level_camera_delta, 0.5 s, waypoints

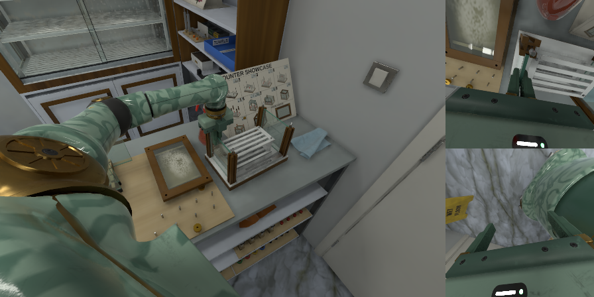R 158 876 -284, 1 100 1, -91 1 42, 110. L -22 500 542, 0 100 1, 85 0 52, 5. Base. Camera 1517, 0 71 71, 100 0 0

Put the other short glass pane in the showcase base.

R500500500 L500504499500500500517 B500500500
